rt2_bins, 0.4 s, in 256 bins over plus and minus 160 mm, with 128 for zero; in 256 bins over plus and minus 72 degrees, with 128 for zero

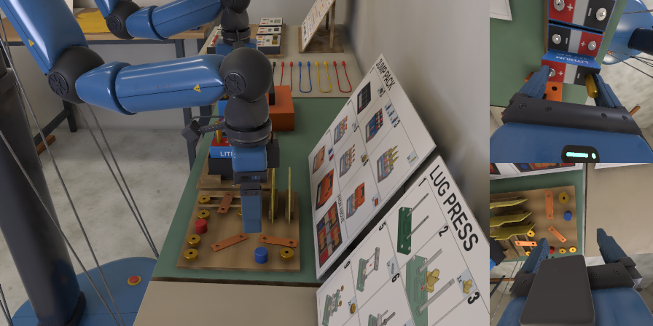R 512 -425 133, 0 0 -100, 0 -100 0, 94. L 493 25 157, 0 0 -100, -99 11 0, 82. Base. Camera 513 -1028 570, -1 86 -51, 100 -1 -4

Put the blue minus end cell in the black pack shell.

0 128 128 128 128 128 128 0 128 128 103 128 128 128 65 128 128 128
